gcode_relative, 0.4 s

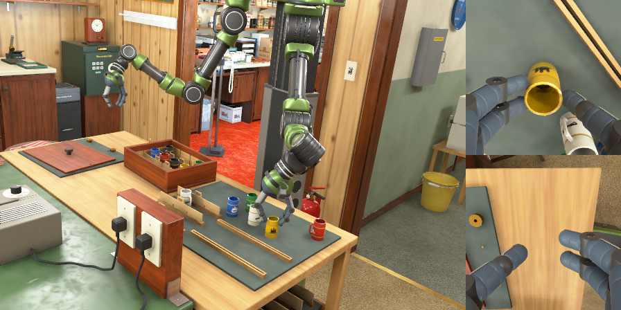R 555 -433 168, 0 0 -100, -96 -27 0, 30, tips 0 -24 146, 12 23 147, -12 23 147. L 478 618 66, 0 0 -100, 80 -60 0, 30, tips 0 25 146, 12 -22 147, -12 -21 147. Base. Camera 1301 1477 675, -57 -75 -34, -81 58 9

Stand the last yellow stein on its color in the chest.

T1 G91 G1 X0.0 Y0.0 Z0.0 A0.0 B0.0 C0.0 S29.8
T2 G91 G1 X0.2 Y-0.1 Z28.0 A0.0 B0.0 C0.0 S11.9
T2 M100 (thumb) 0.0 -10.1 -4.2
T2 M100 (index) 0.0 7.8 -2.8
T2 M100 (middle) 0.0 8.7 -2.5
